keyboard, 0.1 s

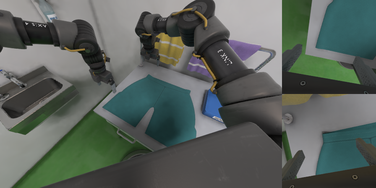R 74 415 633, 17 94 30, 87 0 -50, 110. L -205 417 378, 0 100 0, 87 0 -50, 110. Base. Head -15 52. Camera 1398, 0 79 62, 100 0 0

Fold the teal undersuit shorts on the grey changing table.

R> f11 w1 x21 L> a1 f12 x21
